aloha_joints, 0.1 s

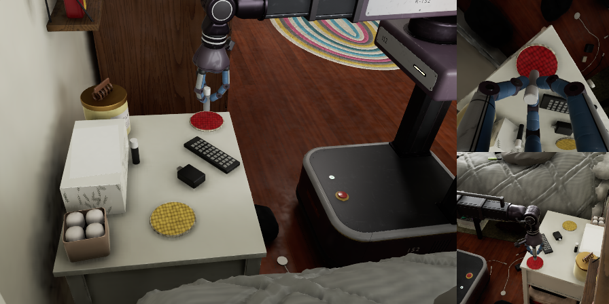R joints -6 95 95 -3 -86 -104, 695 55 84, 8 -4 -100, -34 94 -7, 13, tips 0 -15 146, 12 7 145, -12 7 145. Torso joints 461. Camera 827 978 648, -16 -76 -63, -98 17 5
[-0.103, 0.095, 0.095, -0.050, -1.496, -1.814, 0.09, 0.000, -0.015, 0.146, 0.012, 0.007, 0.145, -0.012, 0.007, 0.145, 0.461]

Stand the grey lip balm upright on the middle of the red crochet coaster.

[-0.103, 0.095, 0.095, -0.050, -1.497, -1.814, 0.00, 0.000, -0.008, 0.143, 0.003, 0.002, 0.141, -0.003, 0.002, 0.141, 0.460]
